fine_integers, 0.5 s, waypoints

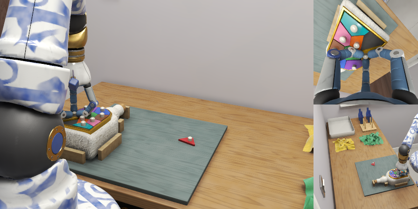R 325 302 93, -1 0 -100, -49 87 1, 12, tips 0 -14 132, 12 7 132, -12 7 132. Base. Camera -115 -420 456, 67 65 -36, 71 -70 5
32538,30208,9346,7870,-30342,-79,1206,0,-1408,13206,1190,668,13207,-1232,738,13212,0,0,0

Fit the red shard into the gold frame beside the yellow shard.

32547,30242,11946,7870,-30341,-80,1600,0,-1590,13210,1372,805,13213,-1404,828,13214,9,-9,1
